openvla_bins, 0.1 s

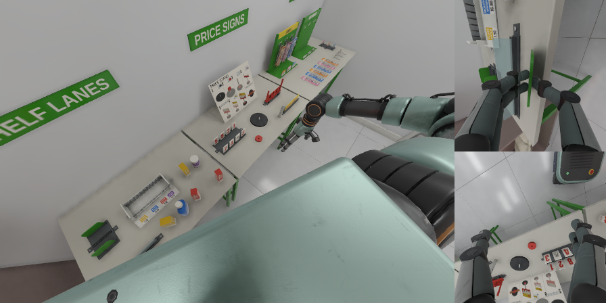R 333 -44 748, 0 52 86, -91 36 -22, 126, tips 0 -75 146, 12 74 147, -12 74 147. L -335 532 703, -56 -11 82, 48 76 43, 0, tips 0 8 143, 12 -8 146, -12 -9 146. Base. Camera 911, 0 -51 -86

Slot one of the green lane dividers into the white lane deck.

128 128 128 128 128 128 255 128 128 128 128 128 128 128 128 128 128 125 126 128 128 128 0 128 128 128 128 128 128 128 128 128 128 128 128
